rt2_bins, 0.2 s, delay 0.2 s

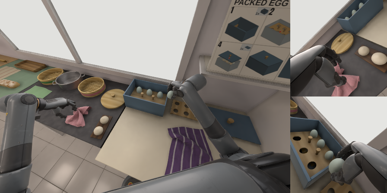R 540 -285 977, 6 13 -99, 100 -5 5, 42, tips 17 16 124, 26 74 125, 6 75 124, -13 42 57. L 538 368 956, -1 0 -100, -76 64 0, 44, tips 16 -16 124, 26 -77 125, 6 -77 124, -13 -40 67. Base. Camera 127 -16 1456, 66 -14 -74, -20 -98 0

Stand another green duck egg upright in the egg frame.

0 145 160 134 128 130 134 183 128 128 128 128 128 128 128 128 128 128 128 128 128 128 128 128 128 128 139 128 128 128 128 128 128 128 128 128 128 128 128 128 128 128
